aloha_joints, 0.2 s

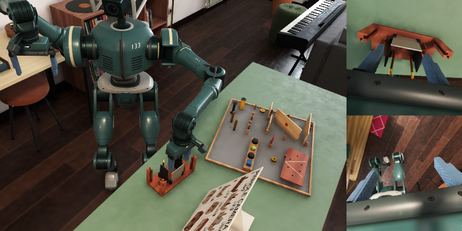R joints -17 140 41 91 -42 100 -148, 393 -277 395, 0 0 -100, 0 -100 0, 110. L joints 93 32 -93 67 -86 90 -106, 579 220 110, -1 0 -100, 64 -77 0, 75. Torso joints 331. Base. Camera 1298 68 976, -75 12 -65, 10 99 7
[1.626, 0.558, -1.629, 1.170, -1.509, 1.566, -1.842, 0.68, -0.297, 2.444, 0.719, 1.587, -0.728, 1.743, -2.591, 1.00, 0.331, 0.000, 0.000, 0.000]

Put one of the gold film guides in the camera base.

[1.652, 0.716, -1.622, 1.349, -1.504, 1.591, -1.783, 0.32, -0.297, 2.443, 0.719, 1.587, -0.728, 1.744, -2.592, 1.00, 0.331, 0.000, 0.000, 0.000]
